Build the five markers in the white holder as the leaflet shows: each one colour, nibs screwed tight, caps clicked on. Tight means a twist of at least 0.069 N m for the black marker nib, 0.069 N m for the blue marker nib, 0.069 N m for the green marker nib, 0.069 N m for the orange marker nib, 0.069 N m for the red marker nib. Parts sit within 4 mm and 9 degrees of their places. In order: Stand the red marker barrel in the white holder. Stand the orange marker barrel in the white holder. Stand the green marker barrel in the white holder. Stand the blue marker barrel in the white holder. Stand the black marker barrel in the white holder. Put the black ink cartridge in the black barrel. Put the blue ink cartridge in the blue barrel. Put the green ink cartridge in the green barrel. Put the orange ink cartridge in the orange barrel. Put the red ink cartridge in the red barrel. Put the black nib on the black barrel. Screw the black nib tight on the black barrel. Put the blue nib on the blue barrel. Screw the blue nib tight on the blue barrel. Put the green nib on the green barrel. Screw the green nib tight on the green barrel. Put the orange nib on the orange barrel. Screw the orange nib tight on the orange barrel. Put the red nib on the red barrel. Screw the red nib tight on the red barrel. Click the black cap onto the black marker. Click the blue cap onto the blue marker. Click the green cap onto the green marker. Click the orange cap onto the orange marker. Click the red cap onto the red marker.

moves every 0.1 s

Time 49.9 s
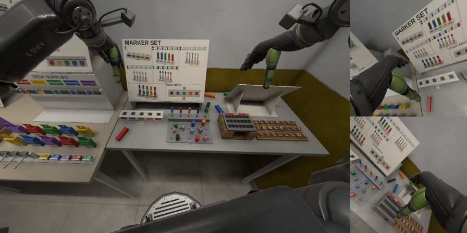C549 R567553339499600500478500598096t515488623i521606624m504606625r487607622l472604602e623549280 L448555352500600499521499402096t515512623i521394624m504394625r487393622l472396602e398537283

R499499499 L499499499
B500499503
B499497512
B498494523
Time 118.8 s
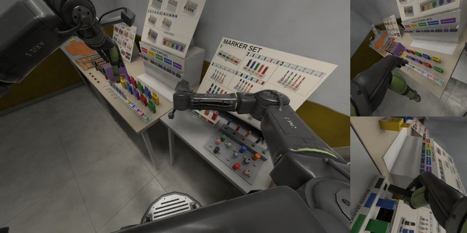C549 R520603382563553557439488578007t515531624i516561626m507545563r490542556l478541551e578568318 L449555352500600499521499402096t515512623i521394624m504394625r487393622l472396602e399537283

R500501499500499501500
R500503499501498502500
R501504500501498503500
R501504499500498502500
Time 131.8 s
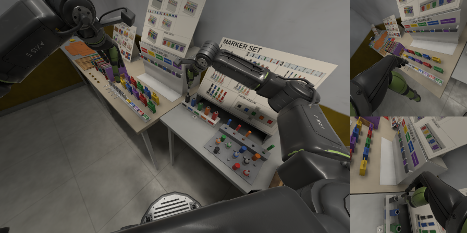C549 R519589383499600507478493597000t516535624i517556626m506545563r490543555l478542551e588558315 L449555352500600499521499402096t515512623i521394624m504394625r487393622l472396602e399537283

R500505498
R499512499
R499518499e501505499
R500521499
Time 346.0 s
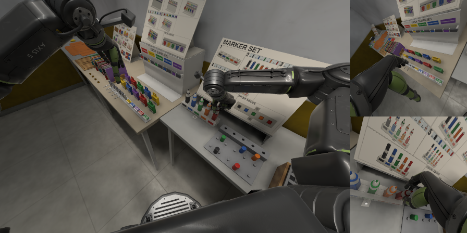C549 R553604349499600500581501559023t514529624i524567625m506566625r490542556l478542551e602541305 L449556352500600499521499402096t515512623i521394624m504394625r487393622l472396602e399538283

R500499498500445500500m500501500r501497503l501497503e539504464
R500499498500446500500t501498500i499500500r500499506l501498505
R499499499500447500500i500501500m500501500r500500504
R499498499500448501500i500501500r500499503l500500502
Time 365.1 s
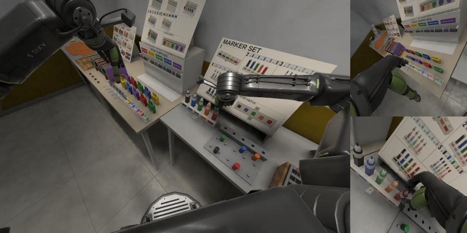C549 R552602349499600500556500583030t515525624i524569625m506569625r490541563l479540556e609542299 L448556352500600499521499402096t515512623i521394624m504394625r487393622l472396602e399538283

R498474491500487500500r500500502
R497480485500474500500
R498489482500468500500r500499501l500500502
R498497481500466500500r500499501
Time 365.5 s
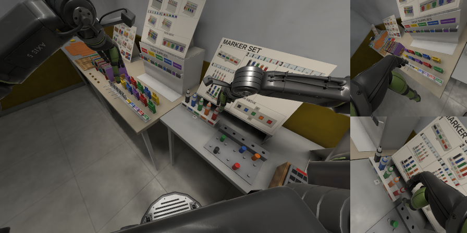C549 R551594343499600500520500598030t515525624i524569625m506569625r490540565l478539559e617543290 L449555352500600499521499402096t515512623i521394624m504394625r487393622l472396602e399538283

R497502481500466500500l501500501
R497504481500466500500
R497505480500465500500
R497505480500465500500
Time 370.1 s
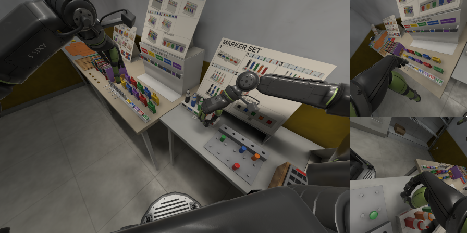C549 R537605334500600499400500503013t515532624i524559625m506559625r490540561l479540555e618546289 L448556352500600499521499402096t515512623i521394624m504394625r487393622l472396602e399538283

R482479548501534500500i499491497r500500497l500500498e482483520
R481478549501535499500l500500498e478479522
R481479549501534499500t501515495r500501498l500501498e474477523
R481480549501534500500e470477523
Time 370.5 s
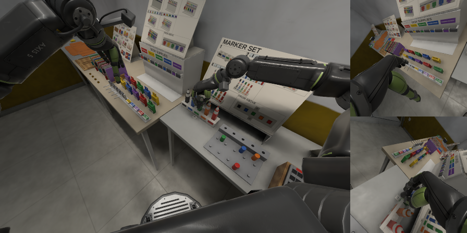C549 R529597356501600498414501552012t515532624i525558625m505559625r491540558l479541553e608537299 L448556352500600499521499402096t515512623i521394624m504394625r487393622l472396602e399538283

R481479550501535500500e464476524
R482482547501533499500r499501499l500501499e460479524
R485485540502528499500e462482520
R488490532502523499500e467487515
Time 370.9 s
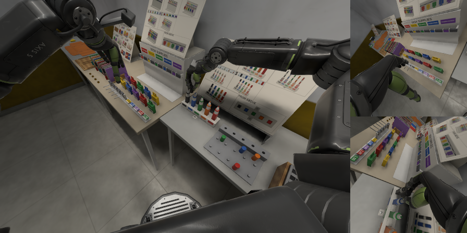C549 R522590375500600498444502583012t515532624i525558625m505559625r490541557l478542552e593528308 L449555352500600499521499402096t515512623i521394624m504394625r487393622l472396602e399538283

R492496520501515500500r500501499
R496501510501508500500
Rt501512497i498494498r500502499
R500500500501501499500t501510497i498495498m501494497
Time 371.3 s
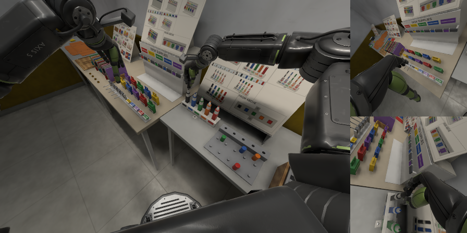C549 R519589383500600499462501592012t515532624i524558625m505559625r490542556l478542551e586526311 L449555352500600499521499402096t515512623i521394624m504394625r487393622l472396602e399538283

R500499499
hold
Rm500495498
hold
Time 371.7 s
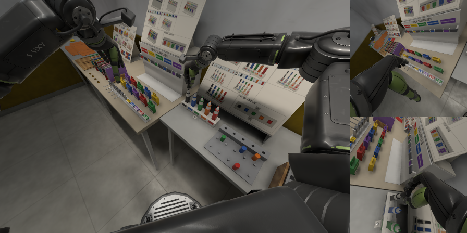C549 R519589383500600499462501593013t515531624i524558625m507559625r490543556l478542551e586526311 L449555352500600499521499402096t515512623i521394624m504394625r487393622l472396602e399538283

hold
R499502499501500499500
R498506499501500498500
R499511498
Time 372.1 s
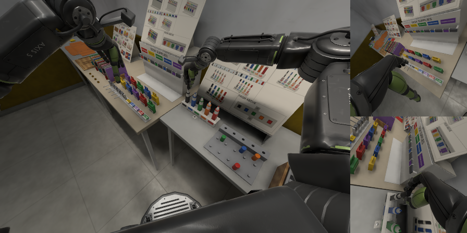C549 R519590383502600500462500592013t515531624i524558625m507559625r490543556l478542551e585526312 L449555352500600499521499402096t515512623i521394624m504394625r487393622l472396602e399538283

R500514498
R500513499
R500510499
R500507499
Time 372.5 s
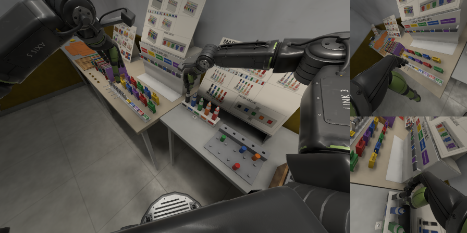C549 R519596383502600500462501593013t515531624i524558625m507559625r490543556l478542551e585529313 L449555352500600499521499402096t515512623i521394624m504394625r487393622l472396602e399538283

R500506498
R499506498
R500508498t502513496m499493497
R500508499t502515496i499494498
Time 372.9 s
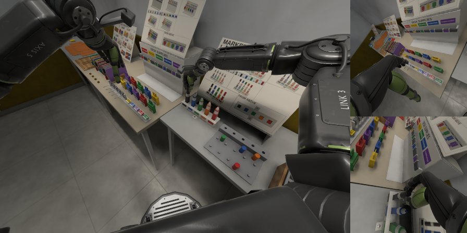C549 R519598383502600501462500592013t514531624i524558625m507559625r490543556l478542551e585530313 L449555352500600499521499402096t515512623i521394624m504394625r487393622l472396602e399538283

Rt502516495i499493498m499492497
hold
hold
R501503499i498494498e497498501
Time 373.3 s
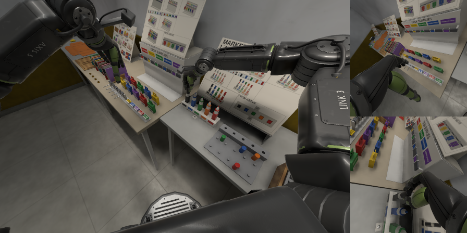C549 R518598384502600501462500592012t514532624i524557625m505559624r490543556l478542551e585530314 L449555352500600499521499402096t515512623i521394624m504394625r487393622l472396602e399538283

R500500499500500500500t502512497i499495499m500494498
R500500499t501504499i500498499m500498499
Rt500499500i500501500m500501500
R500500498t500497500i500503500m500503500
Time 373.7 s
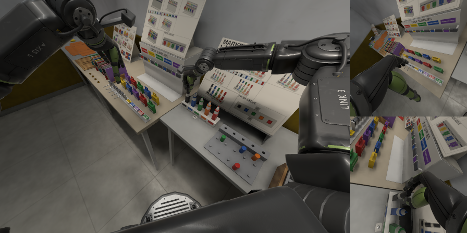C549 R518598384501600501462500592015t514530624i524559625m505560625r490543556l478542551e585529313 L449556352500600499521499402096t515512623i521394624m504394625r487393622l472396602e399538283

R500500498t500495500i500505500m500505500
Rt500492500i500511500m500509500r500498504l501498503
Rt500495500i500509500r500499503l500499503
Rt501499500m501504500r500498507l500499504
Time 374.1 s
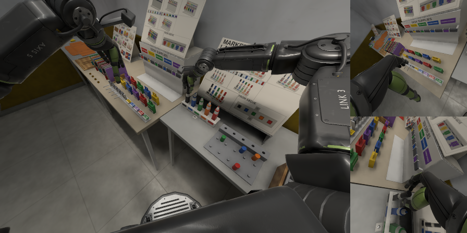C549 R518598383502600501462500592031t514523624i524569625m505569625r490542559l478541554e585529313 L449556352500600499521499402096t515512623i521394624m504394625r487393622l472396602e399538283

R500496498i499501500r500499504l500499502
R501484497r500500504l501497504
R505472493500498500500r500500502l501498503
R516471477500495500500r500500502
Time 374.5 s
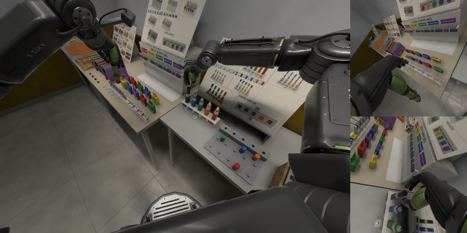C549 R520590381502600501460500592030t515525624i523569625m506569625r490541564l479539558e587527311 L449556352500600499521499402096t515512623i521394624m504394625r487393622l472396602e399538283

R528477461500492500500r500500502l500500502e540494473
R535489453499490500500r500500502e548503467
R537501450499489501500r500499501e548513464
R537509450499488501500r500499501
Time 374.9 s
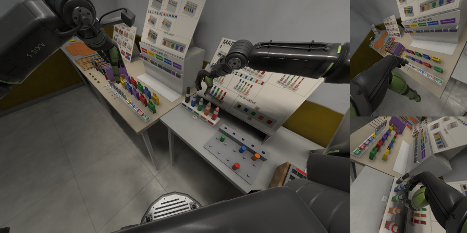C549 R535587361500600501447499584030t515525624i523569625m506569625r490540566l479539559e607528297 L449555352500600499521499402096t515512623i521394624m504394625r487393622l472396602e399538283

R536513450499488500500
R535512450499489500500
R536512450498489500500
R537512450498488500500
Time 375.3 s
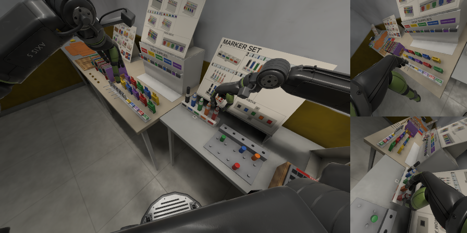C549 R549592342500600501435499576030t515525624i523569625m506569625r490540566l479539560e625543276 L448555352500600499521499402096t515512623i521394624m504394625r487393622l472396602e399538283

R536513450499488500500
R535514450499489499500
R536516450499489499500
R534522452499489500500
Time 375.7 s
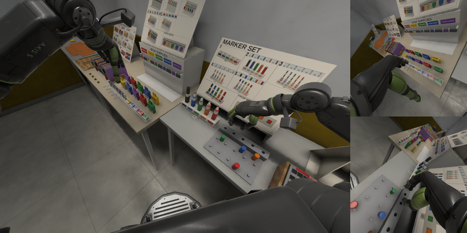C549 R567599318500600501422499562030t515525624i523569625m506569625r490540566l479539560e631564249 L448555352500600499521499402096t515512623i521394624m504394625r487393622l472396602e398538283

R531528457499490500500e491534441
R523530468499493500500e489524456
R514530480499495500500e491513472
R507523490e495505486
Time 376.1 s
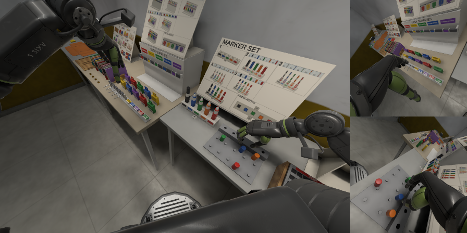C549 R576612307499600500416499554030t515525624i523569625m506569625r490540566l479539560e627576229 L448555352500600499521499402096t515512623i521394624m504394625r487393622l472396602e398538284

R502514496499499499500e498502495
R500506499
hold
hold
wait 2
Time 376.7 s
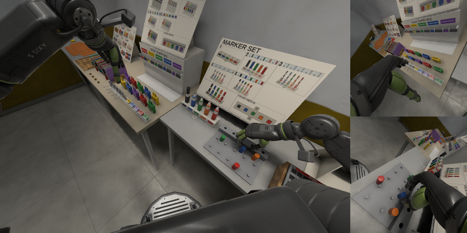C549 R577615306500600499416500554030t515525624i523569625m506569625r490540566l479539560e626576228 L448556352500600499521499402096t515512623i521394624m504394625r487393622l472396602e399538283

R500506499
R500514499
R500514499
R500511500t500504500i500496500m500496500
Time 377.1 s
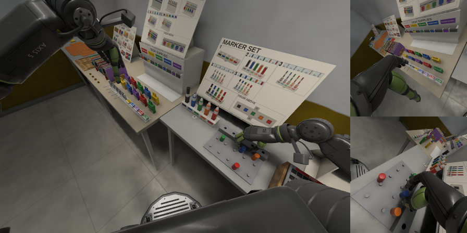C549 R577620306500600499416500554030t515525624i523569625m506569625r490540566l479539560e626576227 L448556352500600499521499402096t515512623i521394624m504394625r487393622l472396602e399538283

R500507500
Ri500495500
R499500499t500503500i500495500m500496500
Ri500495500
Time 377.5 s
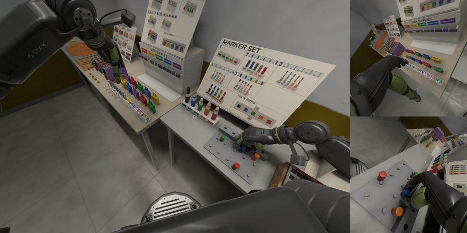C549 R577622306500600499416500554020t515529624i523564625m506564625r490540566l479539560e626576227 L448556352500600499521499402096t515512623i521394624m504394625r487393622l472396602e399538283

Rt500503501i500495500m500496501
Rt500503501i500495500m500496501
Rt500499500i500499500m500495500
Rt500502499i500498499m500499499
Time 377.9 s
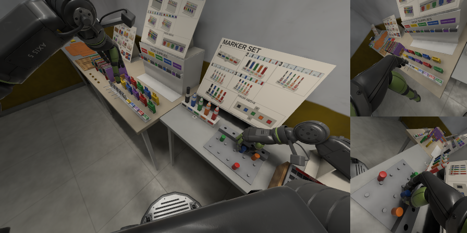C549 R577622306500600499416500554016t515529625i524560626m506560626r490540566l479539560e626576227 L448556352500600499521499402096t515512623i521394624m504394625r487393622l472396602e399538283

R500497499t500510497i499496498m500497498r500500499l500501499
R499486499t501516496i499494498m500496498r500500497l501500497e500502500
R497472501500501500500t501513497i499495499l501501497e501501504
R493459508500504500500t501513497i499494499m499494498r500500497e505495515
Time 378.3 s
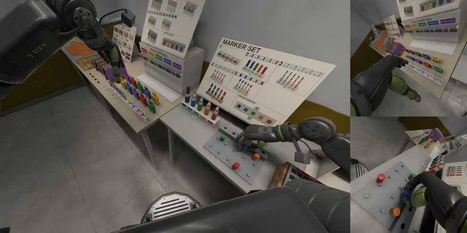C549 R577616307500600500416500555013t515532624i524560626m507560625r490540564l479539557e626576228 L448556352500600499521499402096t515512623i521394624m504394625r487393622l472396602e398538283

R488452515500507500500t501512497i499493498r500500497l501501497e509487527
R481456525500511500500t501512496i499492497m499493497r500500497e511480538
R475463533500515500500m500494497r500500497l500500498e509472549
R470472539500517500500r500500497l500500498e506465554
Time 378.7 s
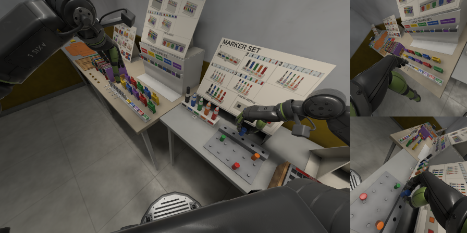C549 R569598318500600500426500567013t515532624i524559625m506559625r490540560l479540554e631567244 L448555352500600499521499402096t515512623i521394624m504394625r487393622l472396602e399538283

R468480542500519500500t501513496l500500498e500461557
R467484543500520500500t502515496r500501498l500501498
R467487544501520500500t502517495i498492497m500493497
R466488544501520500500i498491497r499501498l500501499
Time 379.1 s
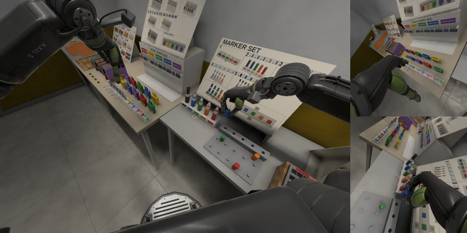C549 R557591334500600499445501584012t515532624i524559625m506560625r491540558l479540552e628548270 L448556352500600499521499402096t515512623i521394624m504394625r487393622l472396602e398538283

R467488544501520500500r499501499l500501499
R467488544501521500500
R467489544501521500500
R467491544501520500500r500502499e453474545
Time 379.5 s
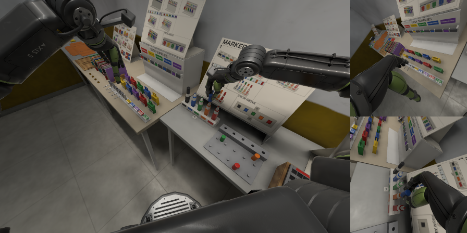C549 R540586357500600499477501597012t515532624i524559625m506559625r490541557l478542551e612533293 L448556352500600499521499402096t515512623i521394624m504394625r487393622l472396602e399538283

R468494543501520500500e450478540
R473501536501517500500e455487532
R480507527500513500500
R490509515500508500500
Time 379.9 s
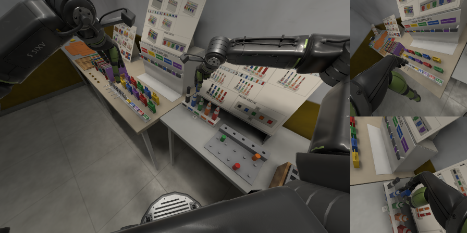C549 R528586373500600498501502600012t515532624i524559625m506559625r490543556l478542551e594526307 L449555352500600499521499402096t515512623i521394624m504394625r487393622l472396602e399538283

R497508506t501514495i498492497m500494497
R501504501501501500500t501512496m500495498
R501501499t501512497i498493498
hold
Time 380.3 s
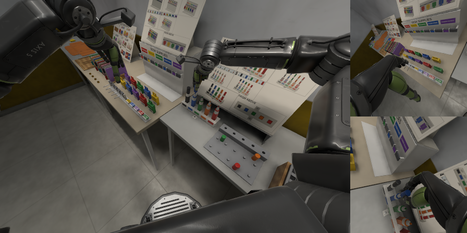C549 R527589374500600499504501600013t515532624i524559625m507560625r490543556l478542551e591527309 L449555352500600499521499402096t515512623i521394624m504394625r487393622l472396602e399538283

hold
hold
hold
hold
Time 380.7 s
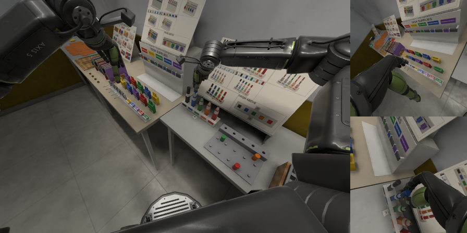C549 R527589374500600499504501600013t515532625i524559626m507560625r490543556l478542551e591527309 L449555352500600499521499402096t515512623i521394624m504394625r487393622l472396602e399538283

R500501499501500502500
R500505499501500504500
R501510499
R500514499
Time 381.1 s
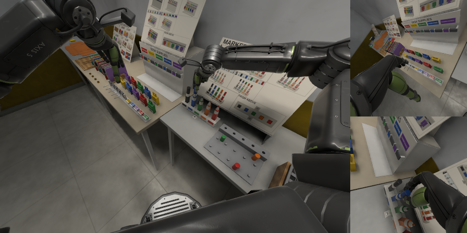C549 R527592375496600500504500600013t515532625i524559626m507560625r490543556l478542551e593529309 L449555352500600499521499402096t515512623i521394624m504394625r487393622l472396602e399538283

R500513499
R499510499
R499508499
R500506499
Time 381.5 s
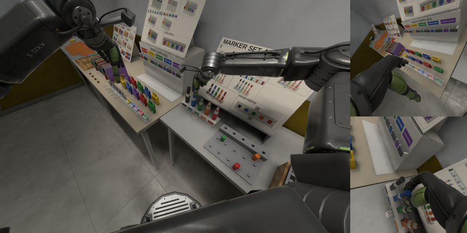C549 R527597375496600500504500600013t515532625i524559626m507560625r490543556l478542551e593532309 L449555352500600499521499402096t515512623i521394624m504394625r487393622l472396602e399538283

R500506499
R500508498t502514495i499492497
R500508498t502516495i498491497m499494498
Rt502517494
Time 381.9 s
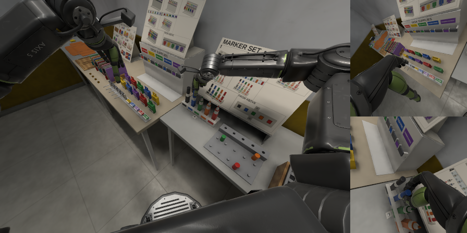C549 R527598375496600501504500600012t515532624i524559625m506559625r490543556l478542551e593532310 L449555352500600499521499402096t515512623i521394624m504394625r487393622l472396602e399538283

Ri498491497
Rm500494498
hold
R501503498500500500500e499498500
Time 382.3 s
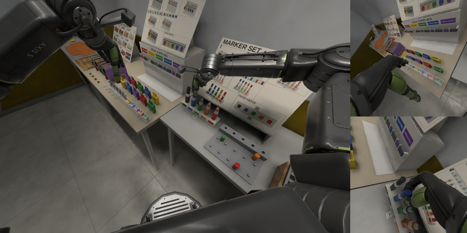C549 R527598375496600501504499600012t515532624i524559626m506559625r490543556l478542551e593532310 L448555352500600499521499402096t515512623i521394624m504394625r487393622l472396602e399538283

R500500499t501512496i499493497m500495498
R500499499t500504499i499497499m500498499
Rt500499500i500501500m500501500
Rt500497500i500504500m500503500
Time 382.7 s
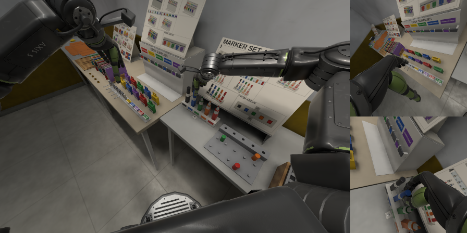C549 R527597375496600501504500600014t515531624i524560625m506560625r490543556l478542551e593531310 L449555352500600499521499402096t515512623i521394624m504394625r487393622l472396602e399538283

Rt500496500i500505500m500505500
Rt500492500i500511500m500509500r500498503l500498504
Rt500495500i500507500r500497504l500499503
Rt500498500r500499505l501498506
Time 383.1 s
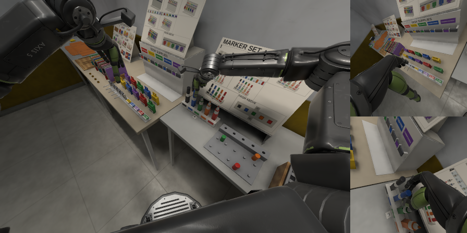C549 R527598375496600500504500600030t515524624i524569625m506568625r490541559l478540554e593531309 L449555352500600499521499402096t515512623i521394624m504394625r487393622l472396602e399538283

R499496498m500501500r500499503l501499504
R500485497500501500500l500500503
R503473493500504500500r500500502l500500502
R513470476500513500500r500500502
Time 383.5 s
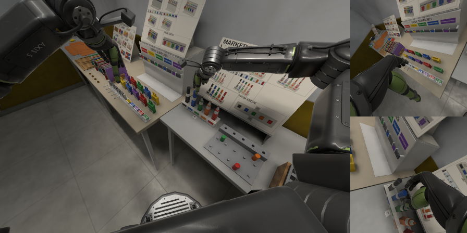C549 R528592374496600501507500600030t515524624i524569625m506570625r490540562l478540558e594529308 L449555352500600499521499402096t515512623i521394624m504394625r487393622l472396602e399538283

R522476459499521499500r500500502e515484484
R528488450499526499500r500500502l501500501e514486484
R530501447499529499500r500500502
R530509448498530499500r500500502
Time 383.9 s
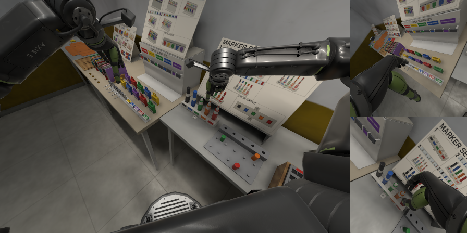C549 R541587351496600502548500588030t515525624i524569625m506570625r490540565l479539559e601525301 L448555352500600499521499402096t515512623i521394624m504394625r487393622l472396602e399538283

R529512448498529498500
R529517449498528498500e507505495
R528524451498527498500e507507497
R524533456498525499500e505512501
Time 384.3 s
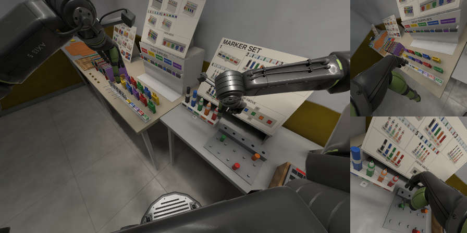C549 R553596330498600501579501561030t515525624i524569625m506570625r490540566l479539559e605527298 L449556352500600499521499402096t515512623i521394624m504394625r487393622l472396602e399538283

R520541463498520499500
R513541476499513499500
R507536487499507499500
R502525494
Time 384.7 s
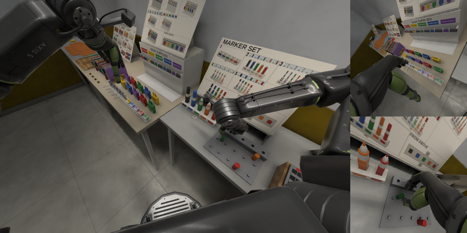C549 R558613321499600499589501546030t515525624i524569625m506570625r490540566l479539559e605535301 L448556352500600499521499402096t515512623i521394624m504394625r487393622l472396602e399538283

R500513497500501500500
R500505498
hold
hold
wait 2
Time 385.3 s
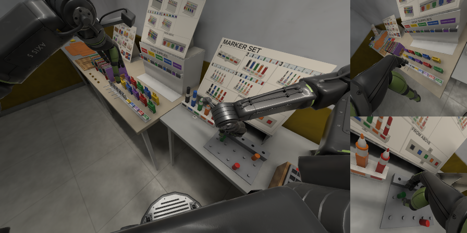C549 R559616320499600499589501546030t515525624i524569625m506570625r490540566l479539559e605537302 L449555352500600499521499402096t515512623i521394624m504394625r487393622l472396602e399538283

R499506499
R499513498
R499514498
R500511499t500504500i500495500m500496500
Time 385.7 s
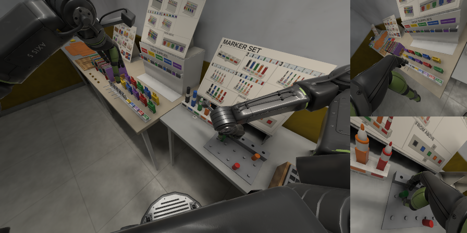C549 R558620320499600499589501546030t515525624i524569625m506570625r490540566l479539559e604540304 L448555352500600499521499402096t515512623i521394624m504394625r487393622l472396602e399538283

R500506499
R499502499t500504500i500495500m500496500
R499500499t500504500i500495500m500496500
Ri500495500m500496500
